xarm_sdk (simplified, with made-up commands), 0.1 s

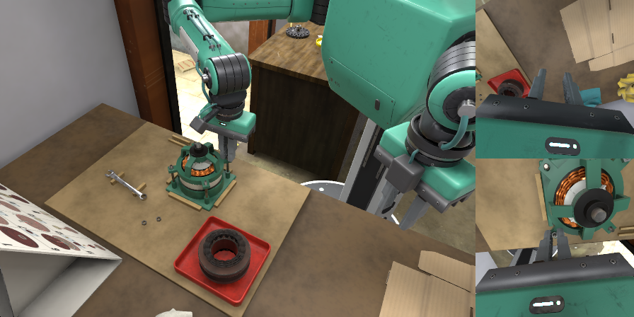R 504 -4 916, 0 0 -100, 60 -80 0, 9. L 406 351 1061, -1 0 -100, 0 100 0, 30. Base. Camera 754 502 1446, -35 -63 -69, -89 46 2
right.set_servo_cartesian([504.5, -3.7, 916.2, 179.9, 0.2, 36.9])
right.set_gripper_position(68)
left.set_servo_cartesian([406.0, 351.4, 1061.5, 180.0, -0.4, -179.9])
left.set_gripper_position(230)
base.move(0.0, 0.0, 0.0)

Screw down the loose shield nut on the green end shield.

right.set_servo_cartesian([504.3, -3.5, 916.5, 179.9, 0.3, 19.9])
right.set_gripper_position(0)
left.set_servo_cartesian([405.8, 352.0, 1061.3, 180.0, -0.4, -179.9])
base.move(0.1, 0.0, 0.0)
